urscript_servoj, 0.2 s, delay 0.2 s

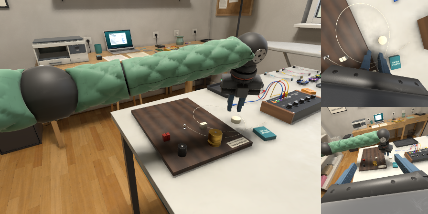R joints 28 44 5 118 -92 72 -22, 739 -356 330, 58 75 -31, 80 -60 5, 110. L joints 76 -3 -68 51 51 -91 -117, 1005 -169 84, 24 6 -97, 25 -97 0, 20. Torso joints 588. Camera 392 -188 381, 80 39 -46, 43 -90 -3
servoj([0.4943, 0.7598, 0.0891, 2.0629, -1.6014, 1.2518, -0.3810]) # right
rq_move(0) # right
servoj([1.3273, -0.0564, -1.1833, 0.8852, 0.8983, -1.5884, -2.0455]) # left
rq_move(208) # left
set_torso([0.588])

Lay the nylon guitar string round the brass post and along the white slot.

servoj([1.3265, -0.0617, -1.1884, 0.8685, 0.8884, -1.5743, -2.0516]) # left
